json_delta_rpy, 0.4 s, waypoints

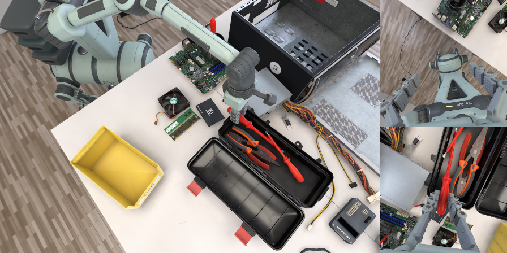R 705 -437 120, 12 -1 -99, -54 -84 -5, 23. L 372 23 327, 0 0 -100, 0 -100 0, 116. Camera 610 -748 764, -8 37 -92, 99 9 -5

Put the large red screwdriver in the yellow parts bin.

{"right": {"position": {"x": -88.7, "y": 39.3, "z": 65.6}, "rotation": {"roll": -0.1, "pitch": -3.8, "yaw": -1.4}, "grip": 0.00}, "left": {"position": {"x": -0.1, "y": 0.0, "z": 0.1}}}
